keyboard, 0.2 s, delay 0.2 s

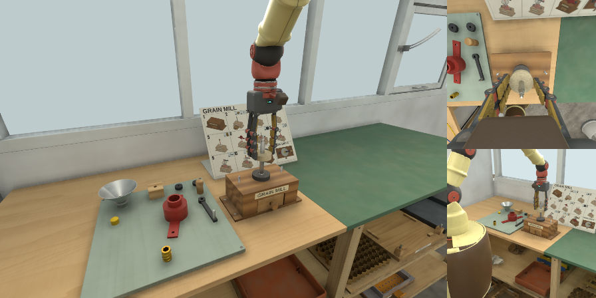R 115 253 597, 1 100 -1, 92 0 39, 56. Base. Camera 428, -1 38 92, 100 2 0

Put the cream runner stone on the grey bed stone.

> f14 x9
